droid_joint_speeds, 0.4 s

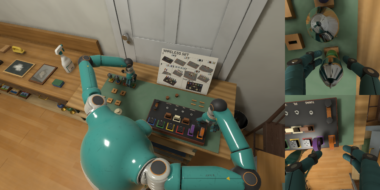R joints 87 71 -60 110 -82 96 -56, 435 -233 214, -1 0 -100, 42 -91 0, 51, tips 0 -35 145, 12 34 147, -12 34 146. L joints 74 90 -83 100 -85 65 42, 421 437 53, 0 -1 -100, 96 27 0, 51, tips 0 34 145, 12 -34 146, -12 -33 146. Torso joints 472. Base. Camera -37 -309 1118, 33 46 -82, 73 -68 -8

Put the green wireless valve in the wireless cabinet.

[0.00, 0.00, 0.00, 0.00, 0.00, 0.00, 0.00, 0.59, 0.000, 0.000, 0.000, 0.000, 0.000, 0.000, 0.000, 0.000, 0.000, -0.02, -0.02, -0.01, -0.01, -0.01, -0.02, 0.00, 0.65, 0.000, -0.009, 0.000, 0.000, 0.010, 0.000, 0.000, 0.010, 0.000, 0.000, 0.000, 0.000, 0.000]
